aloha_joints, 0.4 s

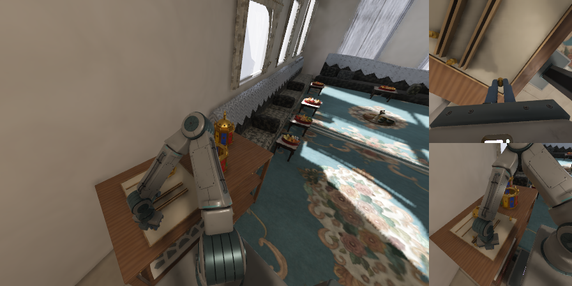R joints -145 -57 -117 136 -82 49 143, 386 129 65, 0 0 -100, -79 -61 0, 11. Torso joints 531. Base. Camera -13 123 795, 58 -54 -61, -68 -74 1
[-2.534, -1.000, -2.036, 2.371, -1.433, 0.847, 2.489, 0.10, 0.531, 0.000, 0.000, 0.000]

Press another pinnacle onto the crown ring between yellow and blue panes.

[-2.196, -0.921, -1.931, 2.362, -1.267, 0.878, 2.100, 0.00, 0.531, 0.000, 0.000, 0.000]
